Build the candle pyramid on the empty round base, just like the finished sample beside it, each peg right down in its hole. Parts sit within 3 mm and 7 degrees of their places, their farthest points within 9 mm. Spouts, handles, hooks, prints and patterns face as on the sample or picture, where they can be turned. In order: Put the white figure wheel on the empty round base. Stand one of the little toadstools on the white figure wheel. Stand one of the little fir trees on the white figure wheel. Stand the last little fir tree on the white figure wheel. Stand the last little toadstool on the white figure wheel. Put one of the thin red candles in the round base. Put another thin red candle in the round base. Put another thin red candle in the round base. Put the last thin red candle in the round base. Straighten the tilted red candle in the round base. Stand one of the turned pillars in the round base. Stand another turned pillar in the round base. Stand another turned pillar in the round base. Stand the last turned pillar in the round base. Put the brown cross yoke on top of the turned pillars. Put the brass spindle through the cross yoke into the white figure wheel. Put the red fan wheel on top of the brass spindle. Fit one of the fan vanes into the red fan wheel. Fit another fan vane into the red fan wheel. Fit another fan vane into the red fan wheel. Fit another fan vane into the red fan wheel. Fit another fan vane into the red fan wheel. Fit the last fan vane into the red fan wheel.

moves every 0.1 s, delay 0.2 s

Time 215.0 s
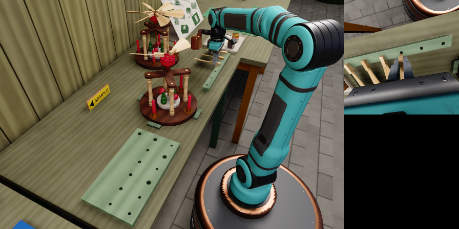C543 R555669526504600498457500410011

R501457499500481500500
R501451499500478500500
R500448499500477500500
R500448499500476500500
R499449498500476500500
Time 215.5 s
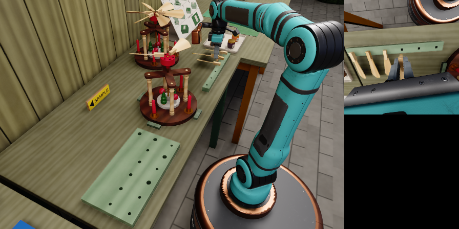C543 R555655526504600499478500402011

R499451497500476500500
R497454494500477500500
R495457492500477500500
R491460489500477500500
R489463486500476500500
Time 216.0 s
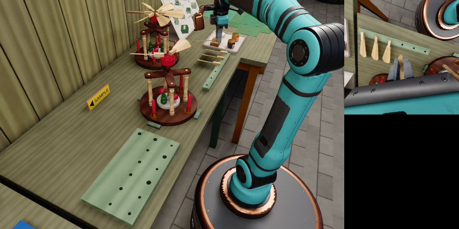C543 R554633525503600501514500401011

R487467482500476500500
R485471479500476500500
R482475476500476500500
R479478473499477500500
R476482469499477500500
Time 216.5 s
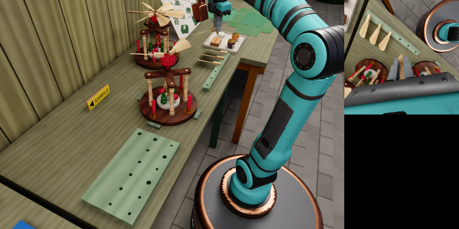C543 R548618518503600502552500414011

R474485466499477501500
R472488463500476501500
R471490462500476501500
R470492460500476500500
R469493460499476500500
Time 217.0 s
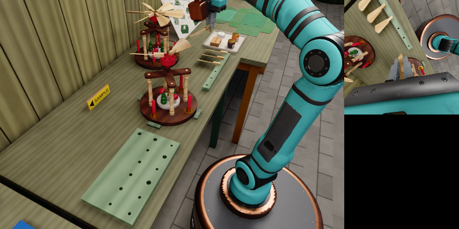C543 R537612505502600503576500435011

R469494460499476500500
R469493460499477501500
R469493460500477501500
R468493460500476501500
R468493460500476500500
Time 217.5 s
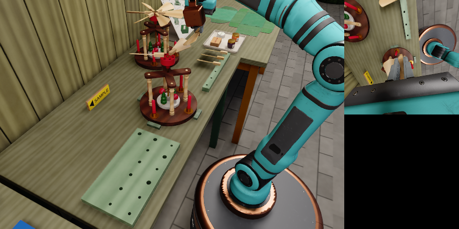C543 R524609488501600503594500466011

R469493460499476500500
R470495461499476500500
R471497462499476501500
R473500464499476501500
R475502466499477501500
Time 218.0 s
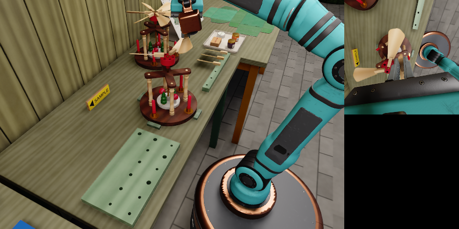C543 R510607471501600504600499502011

R478507470499477500500
R481512475500478500500
R487518483500481500500
R493519490500486501500
R498515496
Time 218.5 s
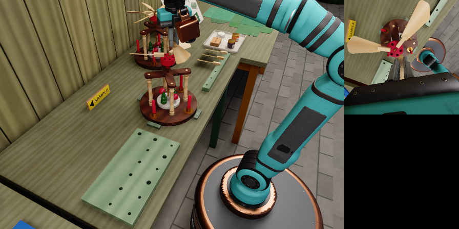C543 R500610458499600503593499536011

hold
hold
hold
hold
hold
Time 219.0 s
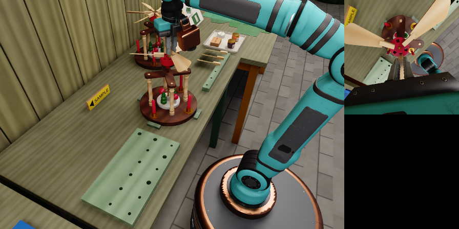C543 R498615457498600503590500544011

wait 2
R501503499
R501507499
R501512499
R500514499
R500516500
R500518500
R501515500
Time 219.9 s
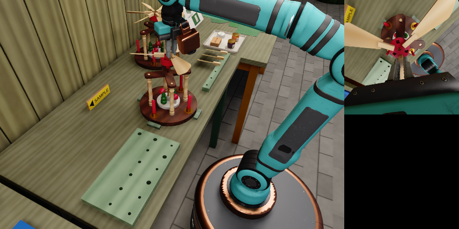C543 R498619457498600503590500544011

hold
hold
hold
R500502500
R500499500499500499510
R500499500499500499508
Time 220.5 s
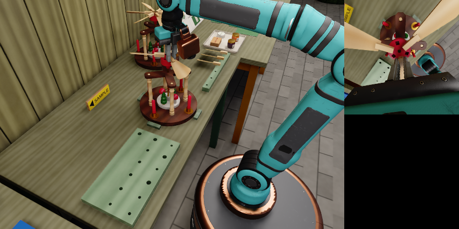C543 R498622457498600503590500544011

hold
hold
R502496499
R501486499
R502474501500503500500
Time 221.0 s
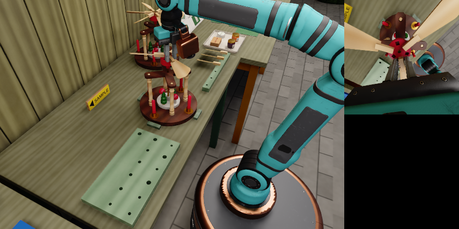C543 R498622457499600502590500544019

R506470506501509500500
R511473513501516501500
R517482521500521501500
R521490527500523500500
R524497532500523500500
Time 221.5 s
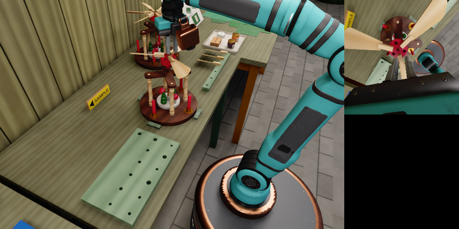C543 R501612461499600503595500530019

R526501534500524500505
R529505537501524500500
R530507538501524500500
R531509540501523499500
R531510540500523500500
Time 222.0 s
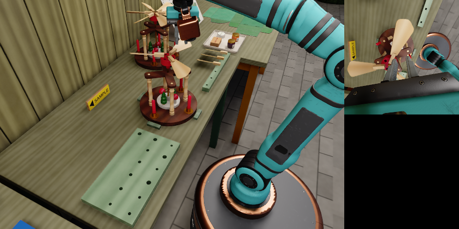C543 R511612474499600503600501498024

R531510541500523500500
R531511541501523500500
R531511541501523499500
R530511541501524499500
R530511541501524499500
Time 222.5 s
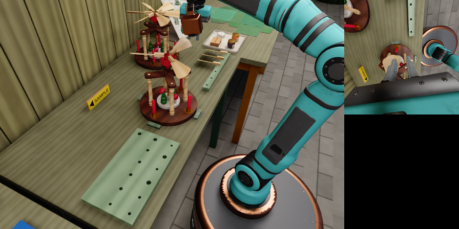C543 R524617492500600503593501464024

R531511541501524500500
R531511540500523500500
R531511540500523500500
R530510540500523499500
R530511540501523499500
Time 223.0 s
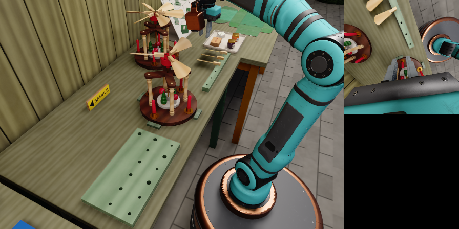C543 R537622510501600502574500433024

R529512539501523499500
R528515536501523499500
R525518533501523500500
R523520530500523500500
R520524526500524500500
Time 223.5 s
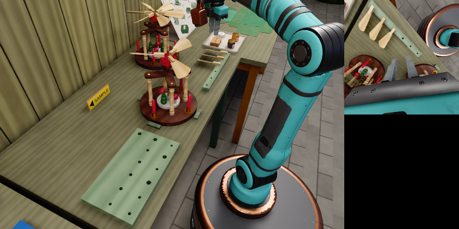C543 R551629528503600501544500410024

R518527523500524499500
R515531519501523499500
R513533515501523499500
R510537512501523500500
R508540509500523500500
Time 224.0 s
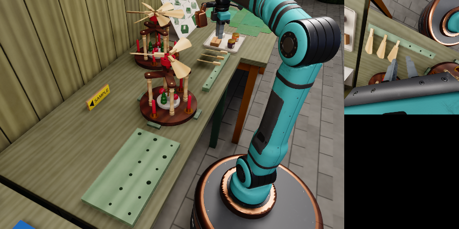C543 R558640538504600500513500401024

R505543505500523500500
R503546502500523500500
R501548500501523500500
R500548499501522500500
R500542499501518500500
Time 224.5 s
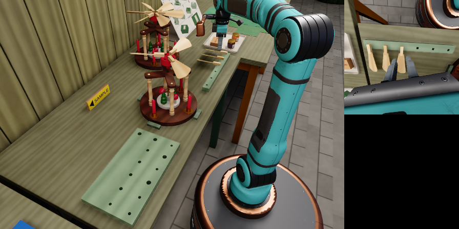C543 R561659541504600499478499402024

R500533499500513500500
R500519499500507500500
hold
R500501499
hold
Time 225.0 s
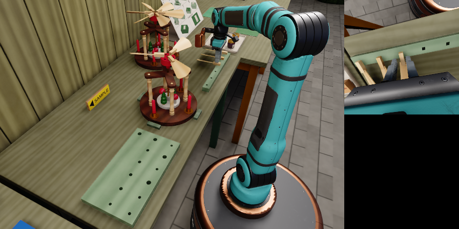C543 R561675541503600498457500410024

hold
R500506498
R500512498
R500513498
R500508499
hold
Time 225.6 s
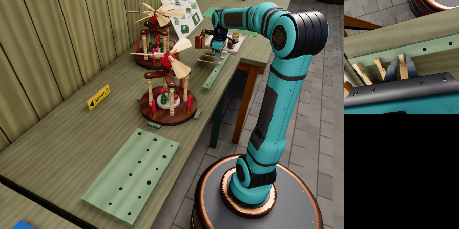C543 R561677541503600498457500410024

hold
hold
R500498499500500500476
hold
hold
R501499499
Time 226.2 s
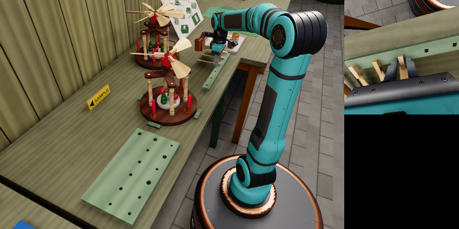C543 R561679541503600498457500410014

R501493499
R501481499
R501472499
R500469499
R500476499
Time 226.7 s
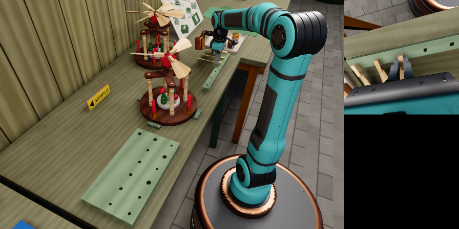C543 R561674541503600498457499410011

R500485499
R500494499
hold
hold
hold
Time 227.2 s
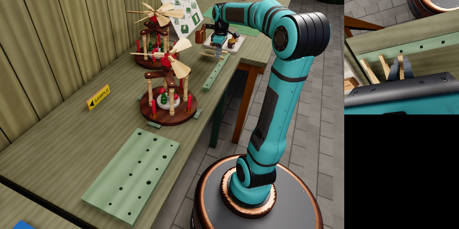C543 R561668541503600498457500410011

hold
hold
R499499498
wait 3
R499481497501502500500
R498463496501505500500
R493445491501507500500
R488440486500509500500
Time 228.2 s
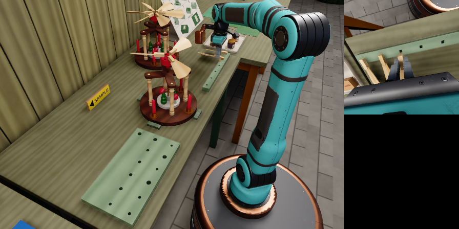C543 R560666541504600498456500410011

R481440479500509500500
R476444473500510500500
R470449467500509501500
R466455463500509501500
R462461460499509501500
